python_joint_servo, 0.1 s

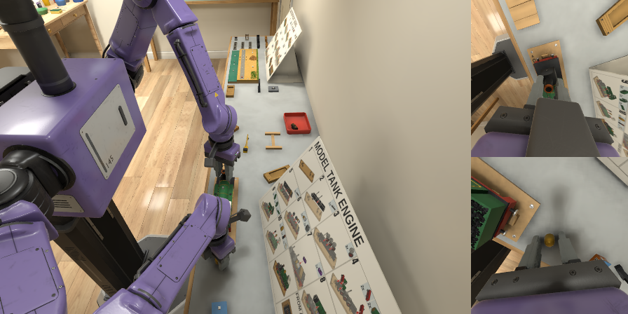R joints 86 53 72 123 -79 -88 -130, 386 -165 17, 0 0 -100, 75 -67 0, 36. L joints 149 -8 28 121 -7 -34 117, 382 71 98, 0 0 -100, 91 -41 0, 26. Torso joints 736. Base. Camera 479 -485 701, -8 72 -69, 100 7 -3
right.servo_j([1.493, 0.927, 1.256, 2.154, -1.374, -1.530, -2.265])
right.gripper.move(0.036)
left.servo_j([2.609, -0.139, 0.493, 2.111, -0.127, -0.597, 2.039])
left.gripper.move(0.026)
torso.move(0.736)
base.move(0.000, 0.000, 0.000)

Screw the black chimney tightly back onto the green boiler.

right.servo_j([1.493, 0.927, 1.256, 2.154, -1.373, -1.530, -2.265])
left.servo_j([2.572, -0.073, 0.523, 2.111, -0.276, -0.626, 1.869])
left.gripper.move(0.005)
